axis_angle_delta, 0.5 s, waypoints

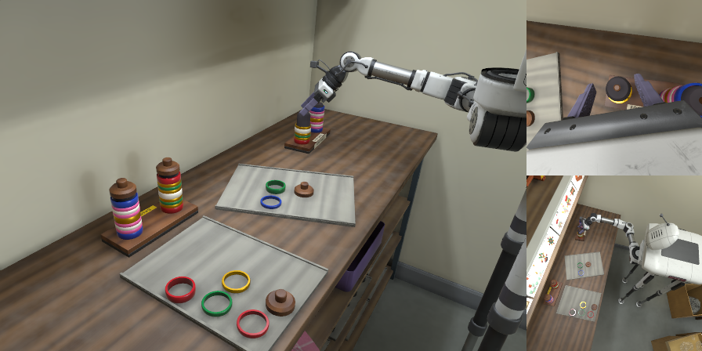R 844 -260 151, 58 27 -77, 42 -91 0, 69. Base. Camera 241 943 588, 48 -74 -47, -83 -55 3

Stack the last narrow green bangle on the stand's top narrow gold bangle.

position: -3.0 10.1 2.2; rotation: 0.08 0.03 1.00 3.3
base: 0.0 0.0 0.0
